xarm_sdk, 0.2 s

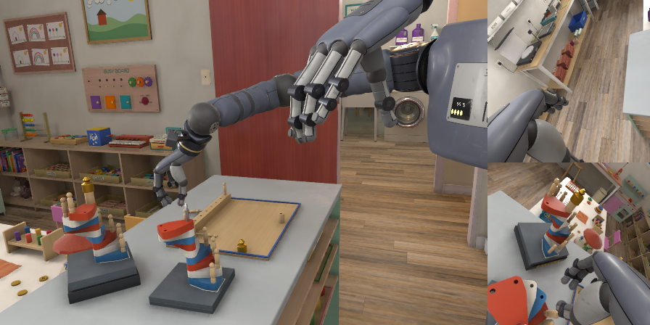R 653 -352 213, -3 4 -100, 71 -70 -5, 25, tips 15 28 124, 24 68 125, 6 68 125, -10 41 65, -22 39 59. L 519 178 464, 0 0 -100, -100 0 0, 96, tips 15 12 123, 21 -106 124, 4 -106 125, -13 -107 122, -28 -104 102. Base. Camera 760 546 541, -30 -92 -26, -95 32 -5
right.set_servo_cartesian([653.2, -351.6, 212.5, -177.1, -0.4, 45.2])
right.set_gripper_position(219)
right.move_thumb(15.0, 28.2, 124.2)
right.move_index(23.9, 68.2, 125.3)
right.move_middle(5.9, 67.6, 125.0)
right.move_ring(-9.5, 40.7, 65.2)
right.move_little(-21.5, 39.1, 59.2)
left.set_servo_cartesian([519.2, 178.4, 464.1, 179.9, -0.1, -90.0])
left.set_gripper_position(850)
left.move_thumb(15.1, 12.0, 123.1)
left.move_index(21.1, -105.7, 124.2)
left.move_middle(4.0, -106.2, 125.3)
left.move_ring(-12.5, -106.9, 121.5)
left.move_little(-28.1, -104.4, 102.2)
base.move(0.0, 0.0, 0.0)

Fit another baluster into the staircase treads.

right.set_servo_cartesian([637.9, -344.8, 212.9, -179.6, -0.3, 45.2])
right.set_gripper_position(175)
right.move_thumb(15.0, 30.2, 123.3)
right.move_index(23.4, 66.0, 124.8)
right.move_middle(5.9, 65.9, 124.6)
right.move_ring(-9.5, 39.7, 65.6)
right.move_little(-21.4, 39.6, 59.2)
left.set_servo_cartesian([519.1, 178.4, 464.0, 179.9, -0.1, -90.0])
